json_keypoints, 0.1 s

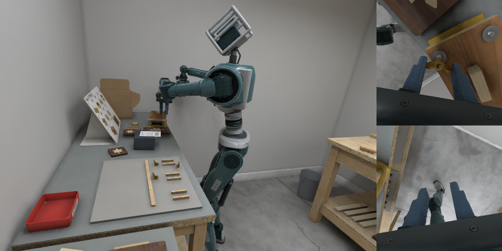R 419 -432 199, -1 -2 -100, -42 -91 2, 34. L 462 -132 120, -2 3 -100, 93 -36 -3, 38. Base. Camera -29 1161 498, 22 -92 -32, -96 -25 7
{"right": {"points": [419.7, -430.3, 318.9, 430.4, -407.7, 198.4, 407.8, -457.0, 199.4]}, "left": {"points": [464.0, -135.5, 239.5, 488.6, -142.5, 118.7, 434.6, -121.4, 120.4]}, "base": [0.0, 0.0, 0.000]}

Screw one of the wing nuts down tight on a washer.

{"right": {"points": [419.8, -430.2, 318.9, 430.5, -407.6, 198.5, 407.9, -456.9, 199.4]}, "left": {"points": [465.1, -132.7, 234.2, 484.6, -138.6, 113.4, 439.1, -120.3, 115.1]}}
